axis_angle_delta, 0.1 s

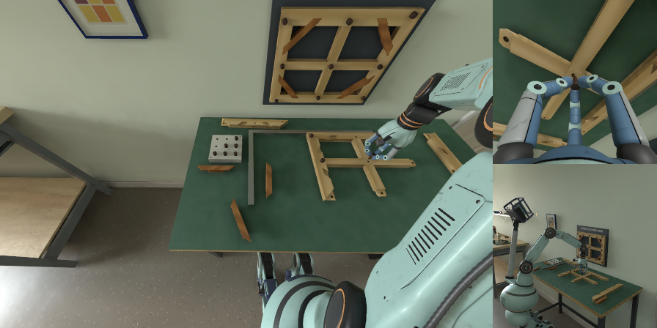R 426 -263 69, 0 1 -100, 100 1 0, 10, tips 0 -13 146, 11 7 146, -12 7 146. Base. Camera 49 210 560, 55 1 -83, 1 -100 0

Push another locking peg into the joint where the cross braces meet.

position: -0.1 -0.7 -0.6; rotation: -0.99 -0.11 -0.11 0.5; gripper: 0.0; thumb: 0.0 1.2 -0.6; index: -1.4 -0.9 -0.8; middle: 1.5 -0.9 -0.9
base: 0.0 0.0 0.0
